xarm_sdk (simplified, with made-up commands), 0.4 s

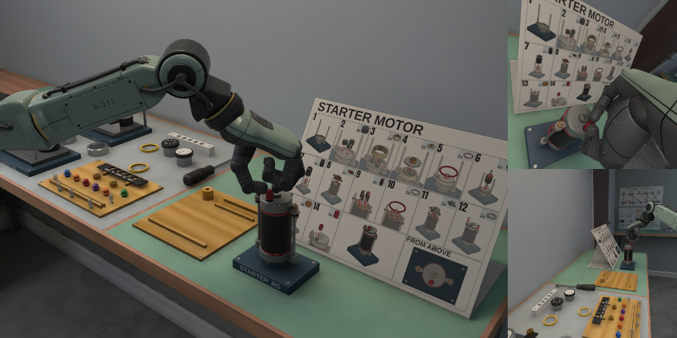R 703 92 166, 2 3 -100, 98 20 3, 0, tips 22 42 129, 25 67 131, 8 54 76, -13 52 67. Base. Camera 764 -689 580, -10 90 -42, 99 11 -1
arm.set_servo_cartesian([702.6, 92.1, 165.5, 178.3, -1.5, 101.4])
arm.set_gripper_position(0)
arm.move_thumb(21.9, 41.6, 128.6)
arm.move_index(24.7, 66.9, 131.0)
arm.move_middle(8.0, 53.9, 75.8)
arm.move_ring(-13.3, 52.0, 67.4)
base.move(0.0, 0.0, 0.0)

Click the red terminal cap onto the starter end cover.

arm.set_servo_cartesian([703.3, 92.8, 169.0, 179.2, -0.8, 101.4])
arm.set_gripper_position(3)
arm.move_thumb(24.1, 57.1, 120.5)
arm.move_index(27.7, 52.3, 122.2)
arm.move_middle(7.9, 53.7, 76.3)
arm.move_ring(-13.3, 52.1, 67.4)
base.move(0.1, 0.0, 0.0)
